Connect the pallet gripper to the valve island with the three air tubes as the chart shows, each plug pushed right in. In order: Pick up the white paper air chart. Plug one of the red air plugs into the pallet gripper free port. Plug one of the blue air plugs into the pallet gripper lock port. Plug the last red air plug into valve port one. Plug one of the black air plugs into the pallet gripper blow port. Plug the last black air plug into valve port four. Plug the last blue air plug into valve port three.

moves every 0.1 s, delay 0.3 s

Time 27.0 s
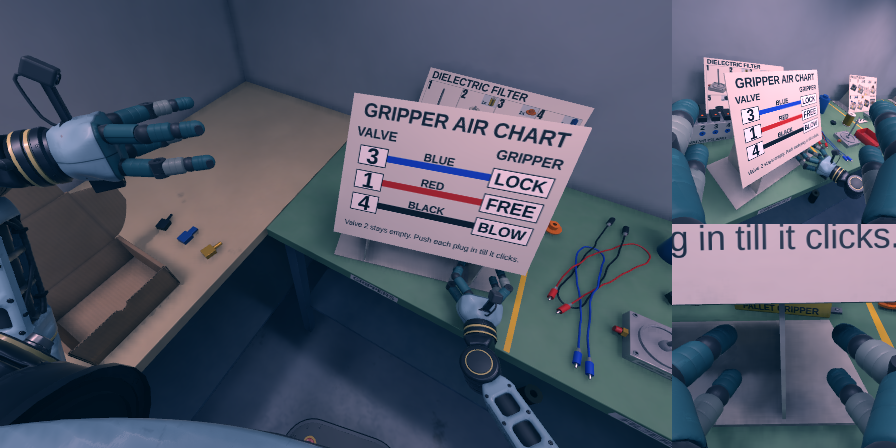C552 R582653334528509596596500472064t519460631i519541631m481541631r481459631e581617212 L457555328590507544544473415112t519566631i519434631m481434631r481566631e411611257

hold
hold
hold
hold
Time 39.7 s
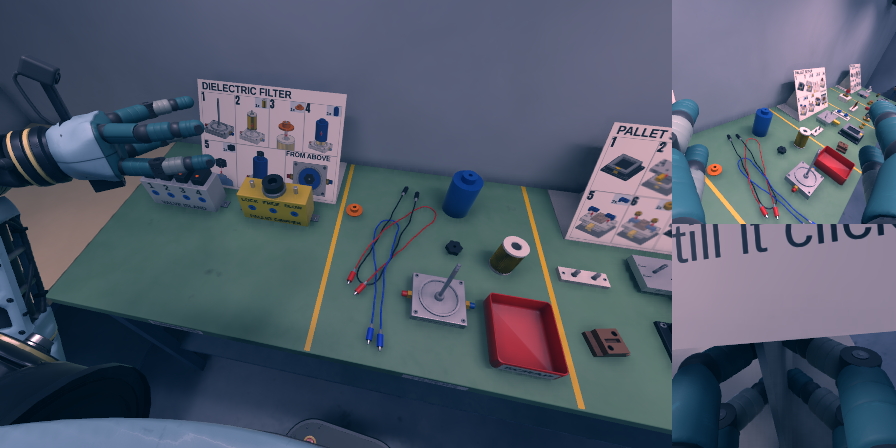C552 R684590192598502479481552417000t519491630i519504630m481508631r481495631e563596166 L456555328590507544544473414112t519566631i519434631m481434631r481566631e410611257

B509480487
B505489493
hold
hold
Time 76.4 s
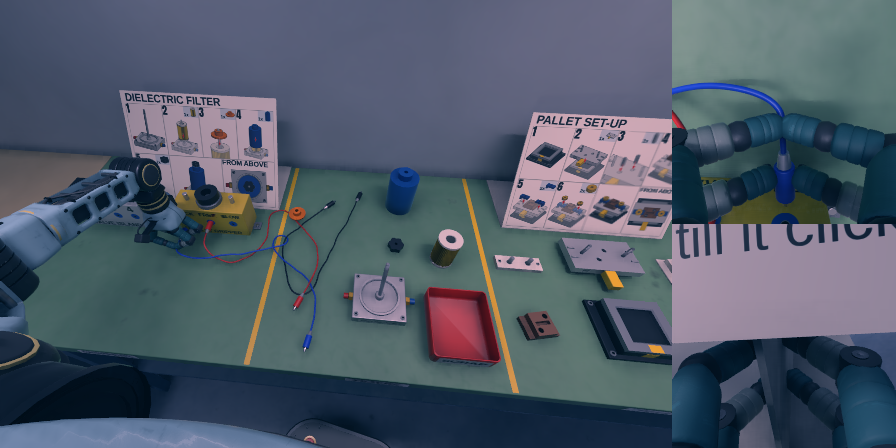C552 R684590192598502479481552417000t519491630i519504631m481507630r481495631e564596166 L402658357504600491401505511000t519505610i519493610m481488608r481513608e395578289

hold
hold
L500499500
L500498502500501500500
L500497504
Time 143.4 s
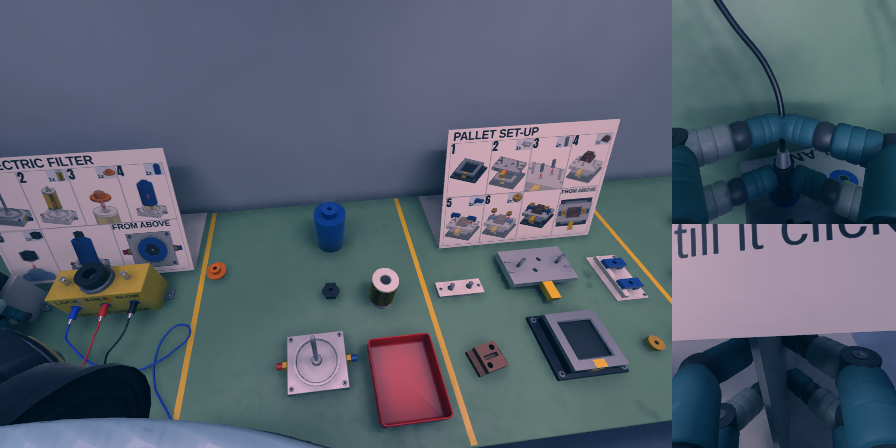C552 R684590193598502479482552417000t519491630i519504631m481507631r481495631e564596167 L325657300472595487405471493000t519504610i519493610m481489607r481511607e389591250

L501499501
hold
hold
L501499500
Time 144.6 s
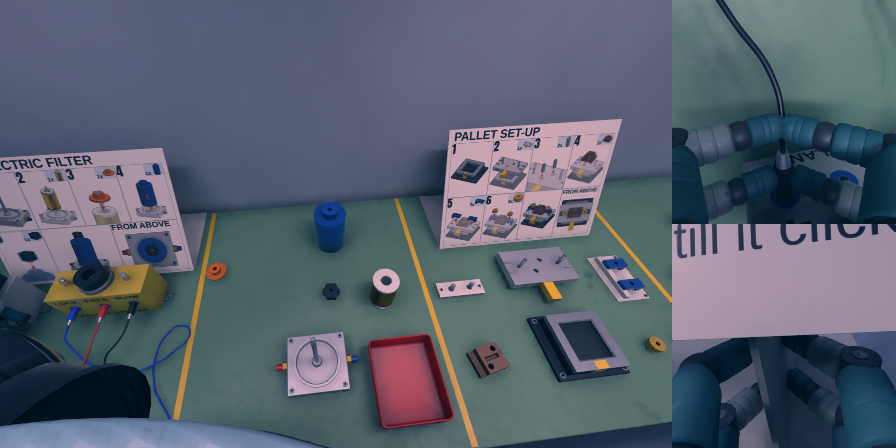C552 R684589192598502479482552417000t519491630i519504631m481507631r481495631e565596166 L325657298472595487405471493000t519504610i519493610m481489607r481511607e390591248

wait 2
Lt500490491i500515486m500511491r500489491
L501499497t500498495i500507492m500505496r500495496
L501500496t500509498i500493497m500496500r500504500
Lt500512499i500487499m500491502r500508502
L500500496i500487501m500491502r500508502
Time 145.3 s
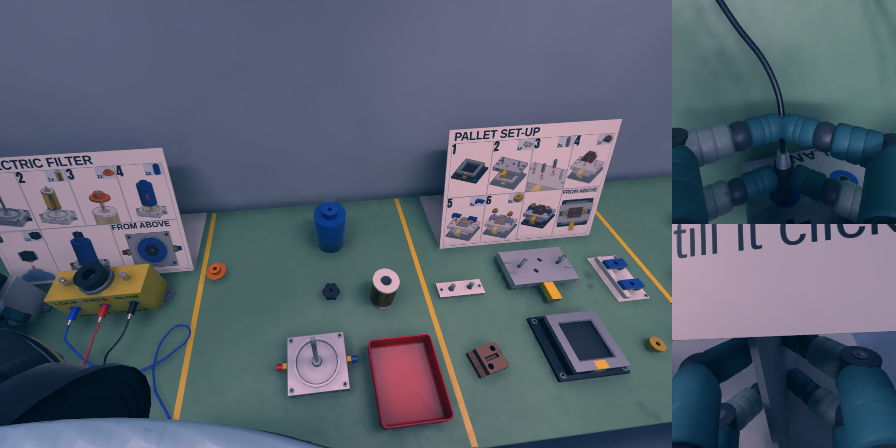C552 R684590192598502479481552417000t519491630i519504631m481507631r481495631e565596166 L325657298472595487405471493000t519504610i519493610m481489607r481511607e389591248

Lt500509502
Lt500505501m500497501
Lr500501500
hold
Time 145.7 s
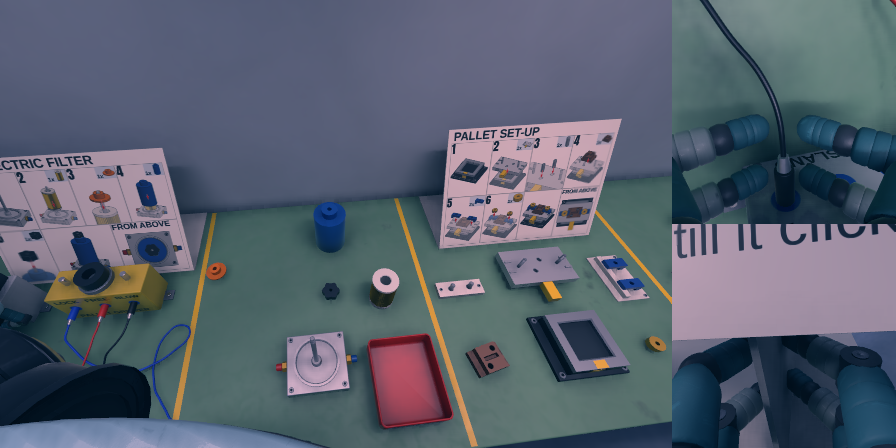C552 R684590193598502479481552417000t519491630i519504631m481507631r481495631e564596167 L325657298472595487405471493017t519516608i519482609m481481609r481519609e389591248

L501499500m500501500
L502497500
L503491499
L508485497501501500500
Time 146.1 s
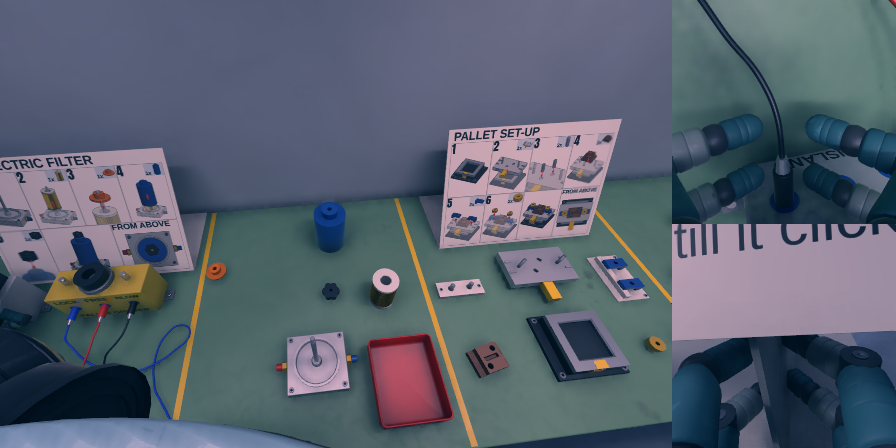C552 R684590192598502479481552417000t519491630i519504631m481507631r481495631e564596167 L325657297472595487405471493023t519520609i519480609m481479609r481520609e389591248

L516476494504504500500
L528471492507509500500t500502500i500498500m500498500r500501500
L542468493511515500500
L557468497512520500500t500506501i500494501m500494501r500506501
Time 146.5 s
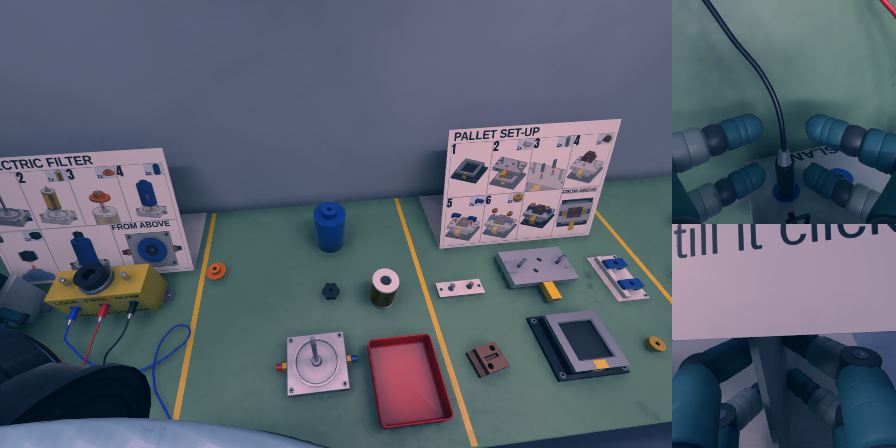C552 R684590192598502479481552417000t519491630i519504631m481507631r481495631e564596167 L326654297471595488405471494023t519520609i519480609m481480609r481520609e389591246

L568471503511522500500r500505501
L577475509509523499500
L581479515505522497500
L583482518502520495500e513504485
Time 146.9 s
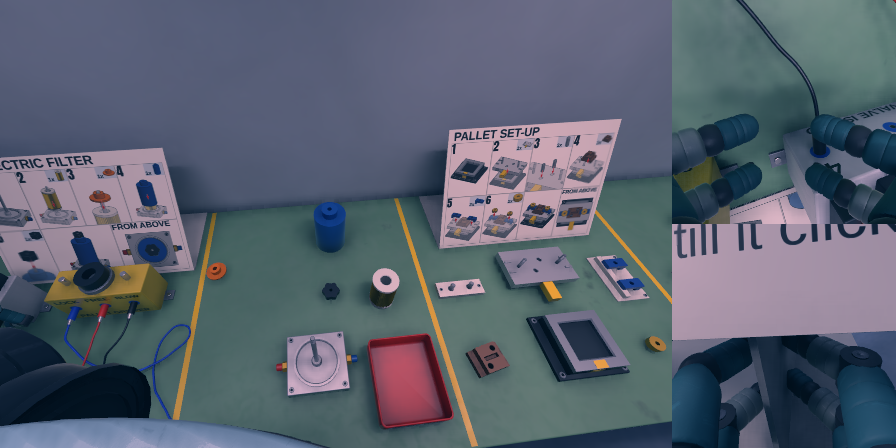C552 R684590193598502479481552417000t519491630i519504631m481507631r481495631e564596167 L337646296470595501405470503029t519523609i519478609m481478609r481522609e394593231

L583485521499519492500e505504499
L583487522496518489500
L583489523493518488500
L583490524491518488500
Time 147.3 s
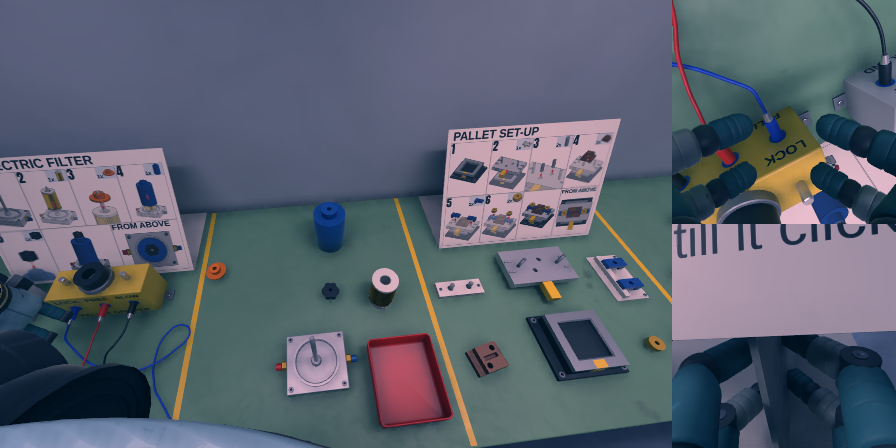C552 R684590193598502479481552417000t519491630i519504631m481507631r481495631e564596167 L365637301473595515408470526035t519526610i519474610m481474610r481526610e401594220

L583492525492518489500
L583493526493519491500e478496545
L583495526496519494500e477493549
L582497527500520496500
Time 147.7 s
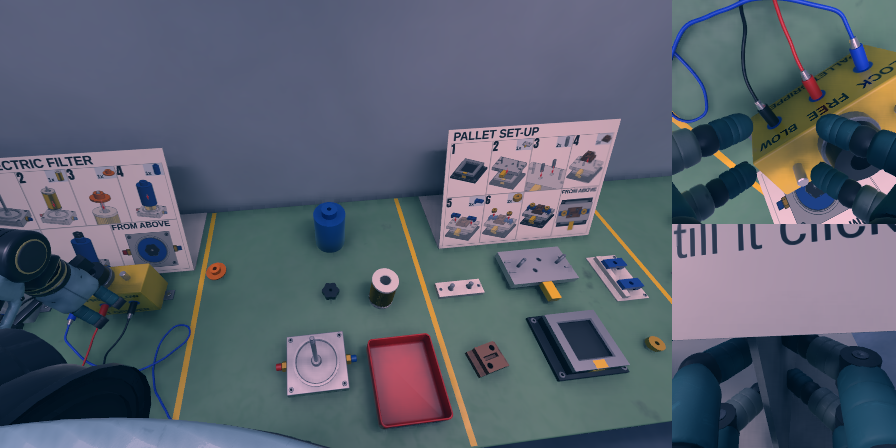C552 R684590193598502479481552417000t519491630i519504631m481507631r481495631e564596167 L391634308487598512412483544035t519526610i519474610m481474610r481526610e399595225

L579501527505522498500
L574505526509522499500
L564509523512521499500
L551512519512518499500
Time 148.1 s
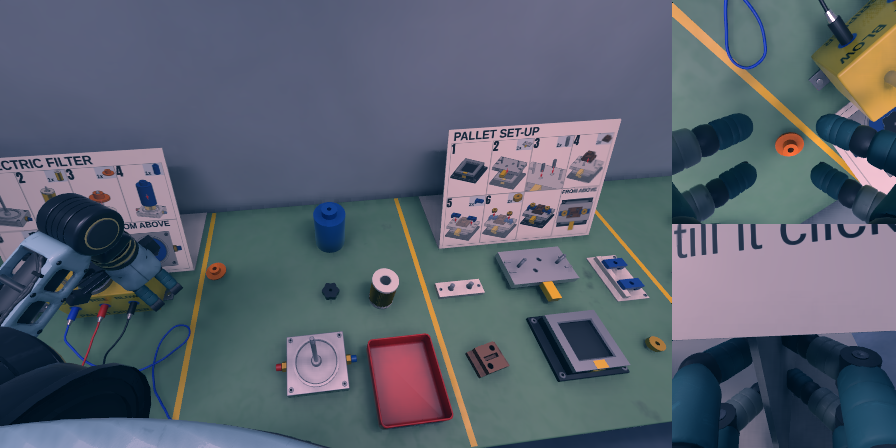C552 R684590193598502479481552417000t519491630i519504631m481507631r481495631e564596167 L417632316494599511423489562035t519526610i519474610m481474610r481526610e392594240

L535512513510513498500
L522510508507508498500
L511507504
hold
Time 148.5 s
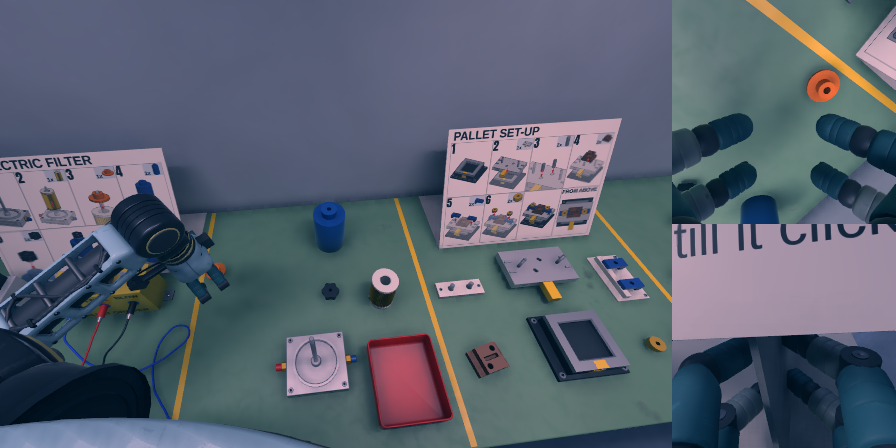C552 R684590192598502479481552417000t519491630i519504631m481507631r481495631e564596166 L437635324497597522438480576035t519526610i519474610m481474610r481526610e390593253

hold
hold
hold
hold
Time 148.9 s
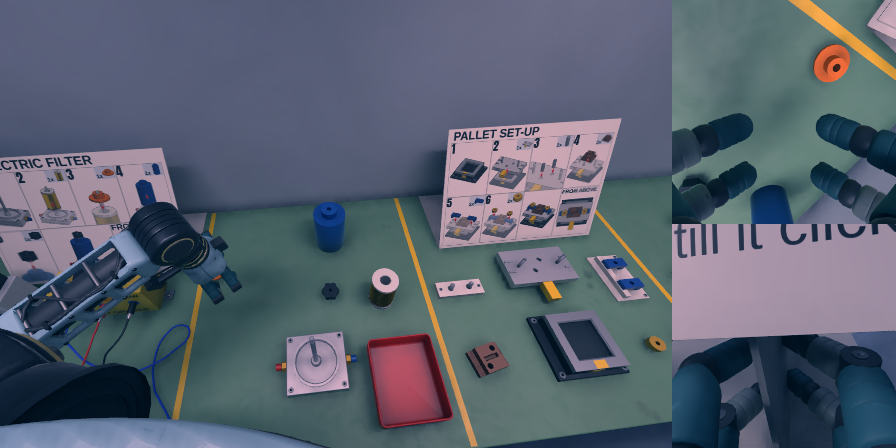C552 R684590193598502479481552417000t519491630i519504631m481507631r481495631e564596167 L441637325499596527441478578035t519526610i519474610m481474610r481526610e390593254

hold
hold
L498500500
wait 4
B497502499
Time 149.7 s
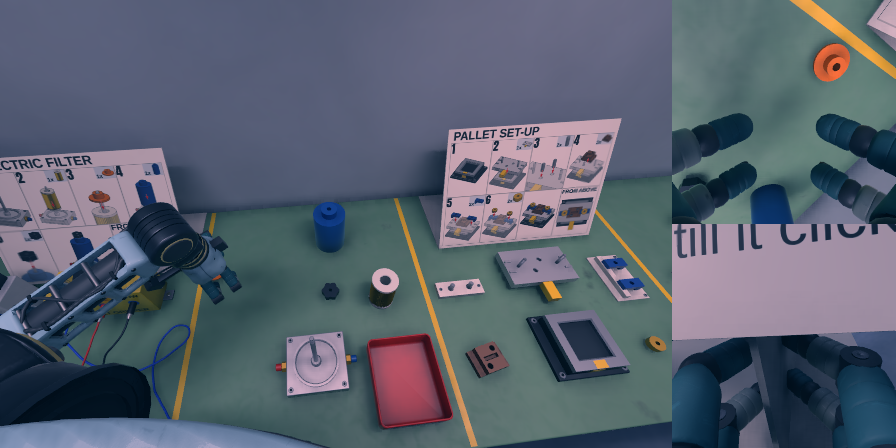C552 R684590192598502479481552417000t519491630i519504631m481507631r481495631e564596167 L441637325500596527441478578035t519526610i519474610m481474610r481526610e390593254

B491507498
B483514497
B474520495
B467526494
B461531493
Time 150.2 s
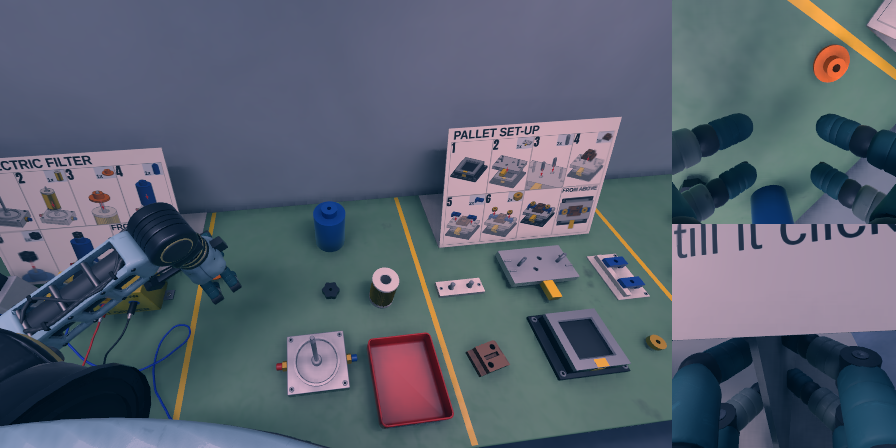C552 R684590192598502479481552417000t519491630i519504631m481507631r481495631e562596165 L441637325499596527441478578035t519526610i519474610m481474610r481526610e389593253

B456535492
B452538491
B449541490
B446543490
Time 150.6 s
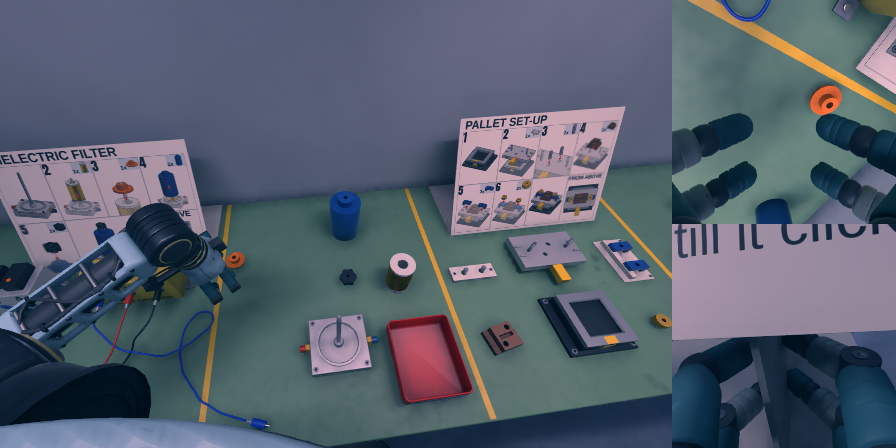C552 R684590192598502479481552417000t519491630i519504631m481507631r481495631e560596164 L440637325499596527441478578035t519526610i519474610m481474610r481526610e387593252

B445544490
B446543490
B448541490
B451539491
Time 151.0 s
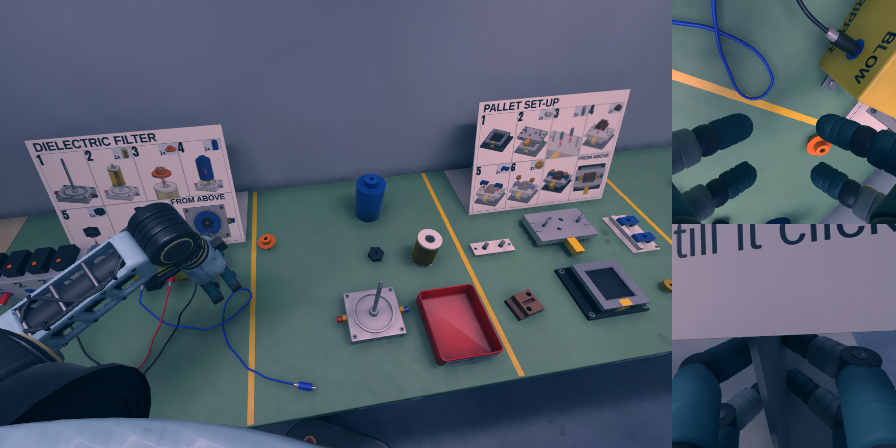C552 R684590192598502479481552417000t519491630i519504631m481507631r481495631e563596166 L441637325499596527441478578035t519526610i519474610m481474610r481526610e390593254

B455536492
B460532493
B466527493
B473521495
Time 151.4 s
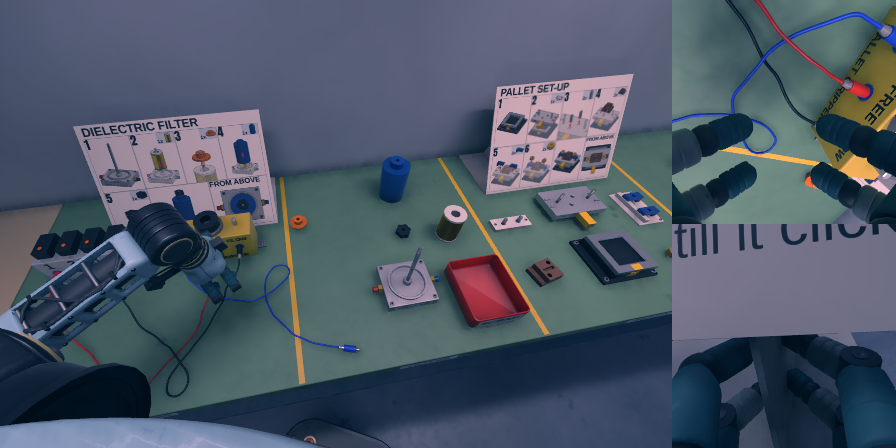C552 R684589193598502479482552417000t519491630i519504631m481507631r481495631e562596165 L441637325500596527441478578035t519526610i519474610m481474610r481526610e388593253

B480515496
B488509498
hold
hold
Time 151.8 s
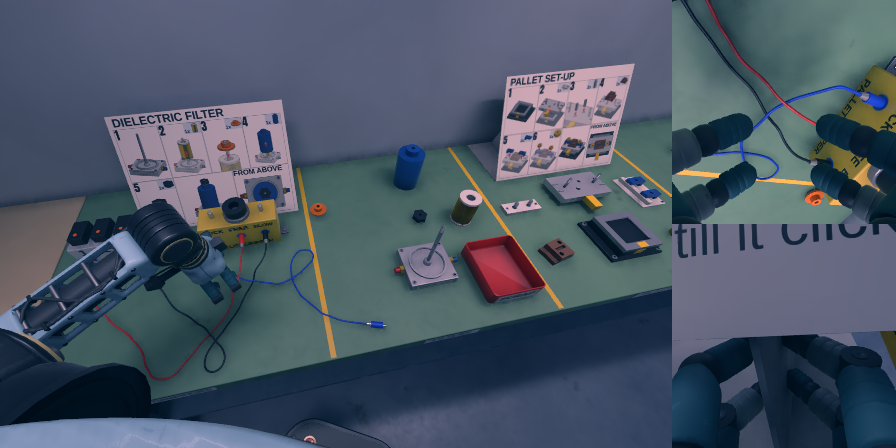C552 R684589193598502479482552417000t519491630i519504631m481507631r481495631e565596167 L441637326500596527441478578035t519526610i519474610m481474610r481526610e392593255

L508499501497503501500 B500500500
L515499498494506501500
L529498494491511501500
L544498491489516501500e520514542
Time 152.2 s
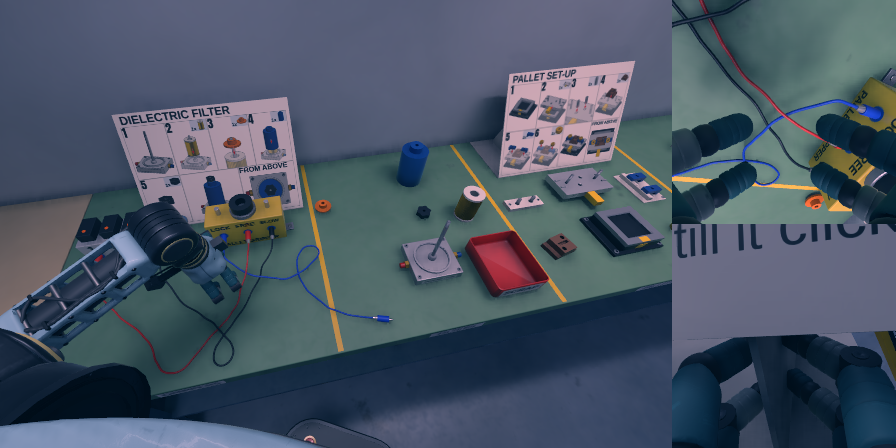C552 R684590193598502479482552417000t519491630i519504631m481507631r481495631e564596167 L441637326500596527441478578035t519526610i519474610m481474610r481526610e391593255

L561499490490519500500e532523544
L573502489493520499500e543529541
L580504488498520497500e548530534
L582506486502520495500e550529526
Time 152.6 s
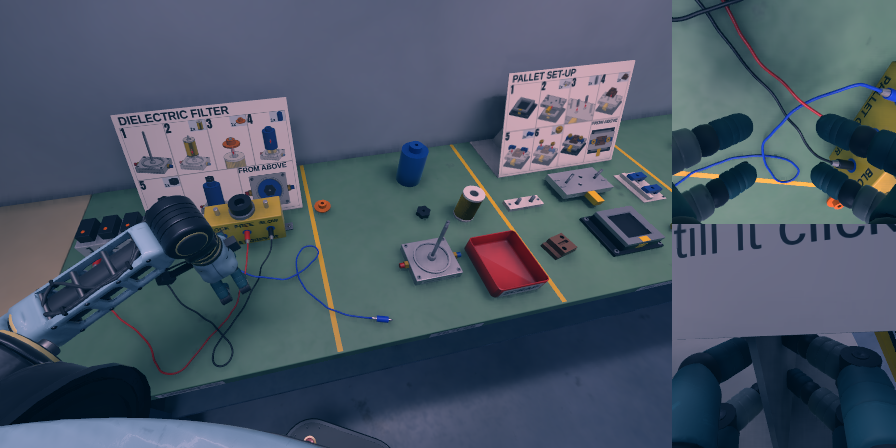C552 R684590193598502479481552417000t519491630i519504631m481507631r481495631e564596167 L449637324500598520449483584035t519526610i519474610m481474610r481526610e393595263

L582508486504519494500e550526520
L582510486506519493500e550523516
L581513486505519495500e554520516
L580515486503519498500e559516517
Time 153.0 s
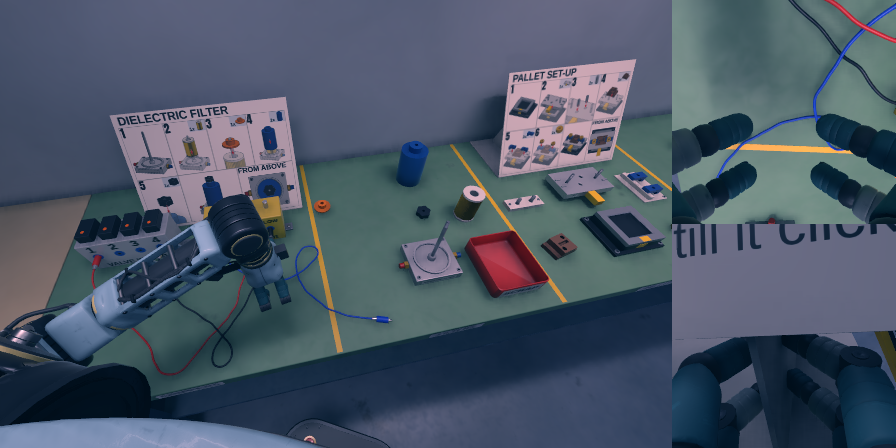C552 R684590192598502479481552417000t519491630i519504631m481507631r481495631e564596166 L472638320505599514468488594035t519526610i519474610m481474610r481526610e406604274

L576516487498520505500e568510521
L569518487493520511500e575503523
L556518489490518515500
L542518491489514517500
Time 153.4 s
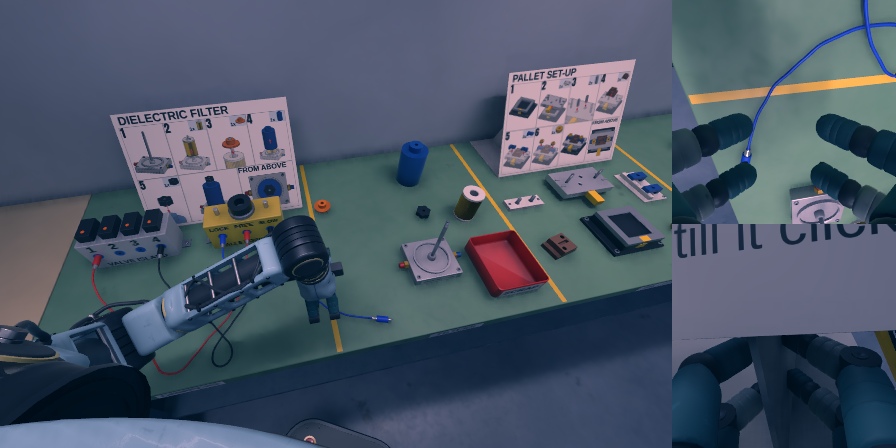C552 R684590192598502479481552417000t519491630i519504631m481507631r481495631e564596166 L498642316512598517487485598035t519526610i519474610m481474610r481526610e423611280

L526515494491509513500
L515512496494506509500
hold
hold
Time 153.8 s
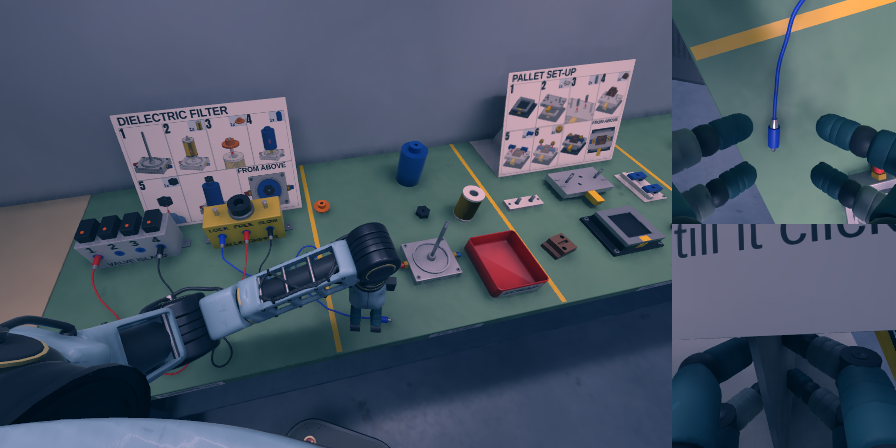C552 R684590193598502479481552417000t519491630i519504631m481507631r481495631e563596166 L517648313500600506508494599035t519526610i519474610m481474610r481526610e445611287

L500501499499500500500
hold
hold
hold
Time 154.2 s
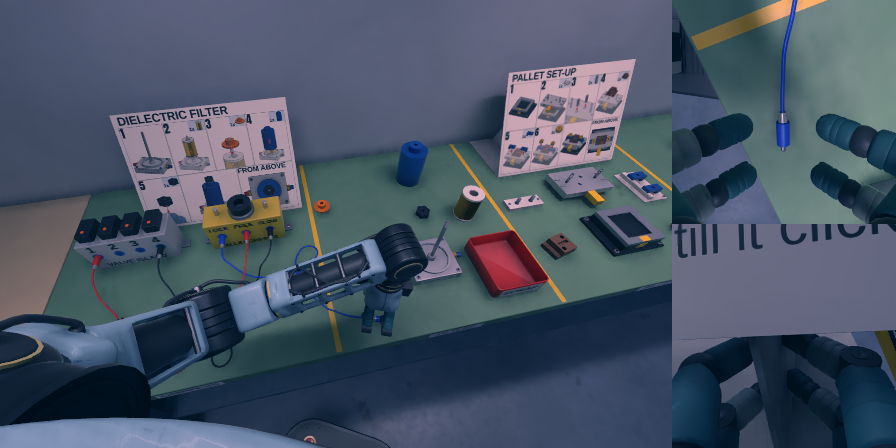C552 R684590193598502479481552417000t519491630i519504631m481507631r481495631e563596166 L520652312492600501513500599035t519526610i519474610m481474610r481526610e453609288

hold
hold
L497499499
hold
hold
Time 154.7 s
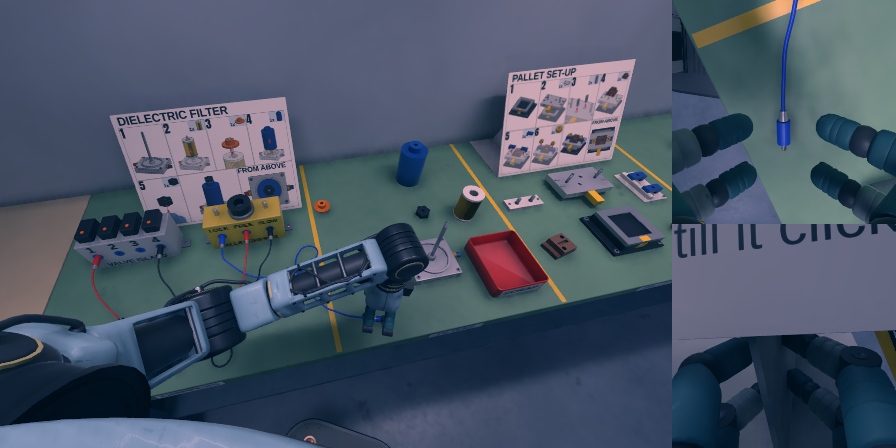C552 R684590193598502479481552417000t519491630i519504631m481507631r481495631e563596166 L521652312492600500513501599035t519526610i519474610m481474610r481526610e453609288

hold
hold
L498508499501499500500t500496499i500504499m500504499r500496499
L497519499501498500500
L497531498i500504499
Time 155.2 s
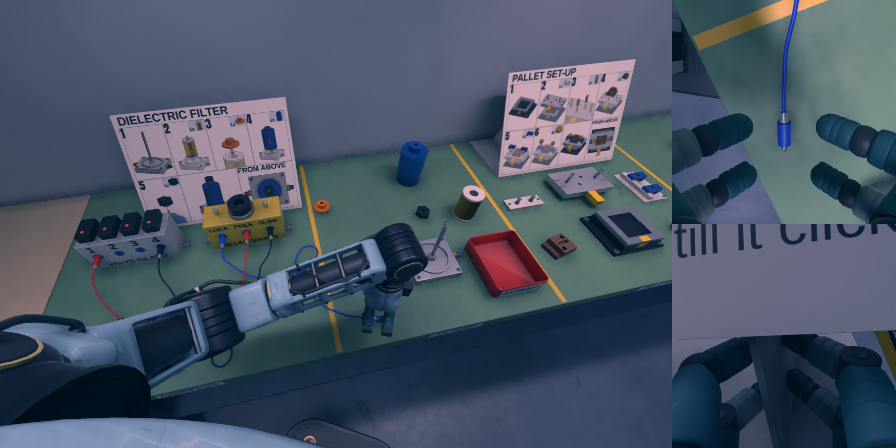C552 R684590193598502479481552417000t519491630i519504631m481507631r481495631e563596166 L520652312492600500513501599035t519526610i519474610m481474610r481526610e453610288

L497537498500498500500t500499499i500502499m500502499r500498499
L497535498500498499500t500497498i500504498m500505498r500495498
L498530499t500499499i500502499m500502499r500498499
L498522500t500497499i500504498m500504498r500496498
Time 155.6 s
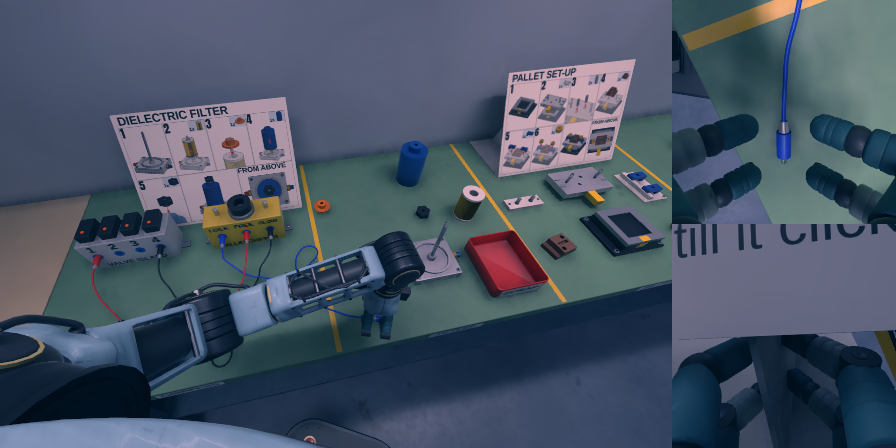C552 R684590193598502479481552417000t519491630i519504631m481507631r481495631e563596166 L520658312492600501511500599028t519522609i519478609m481478609r481522609e452610287

L498515499t500501501i500499501m500499501r500501501
L498509499t500499500i500502500m500502500r500498500
L498504499501500500500t500500501i500499501m500499501r500501501
Li500499501m500499501r500501501
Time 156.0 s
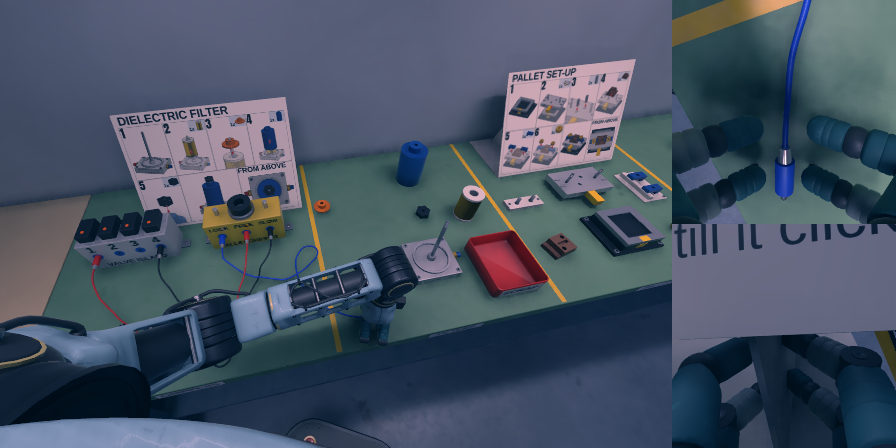C552 R684590193598502479481552417000t519491630i519504631m481507631r481495631e563596166 L520667311492600501510500600022t519520608i519481607m481481608r481519608e452611286

Lm500498502r500502502
Lr500502502
Lt500495500i500504501m500503502r500497502
hold
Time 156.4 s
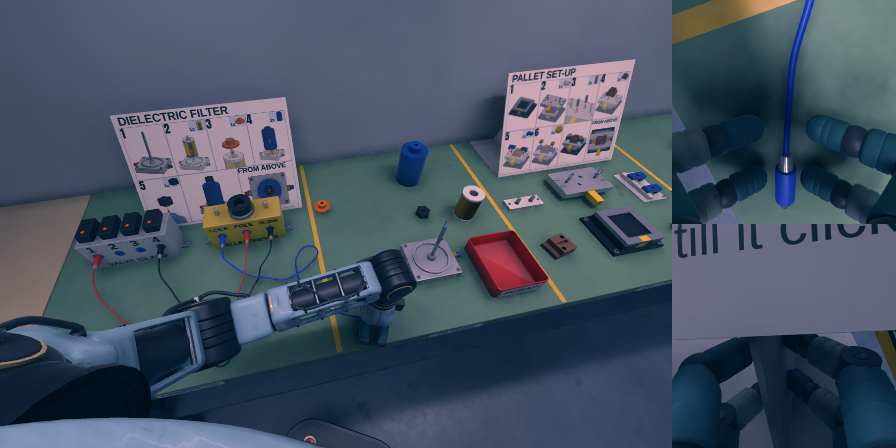C552 R684590193598502479481552417000t519491630i519504631m481507631r481495631e563596167 L520668311492600501510499600023t519520609i519480609m481482608r481519608e452612285

Lt500495500i500505500m500504501r500496501
Lt500495500i500505500m500504501r500496501
Lt500495500i500505500m500504501r500496501
Lt500495500i500505500m500504501r500496501
Lt500495500i500505500m500498501r500501501
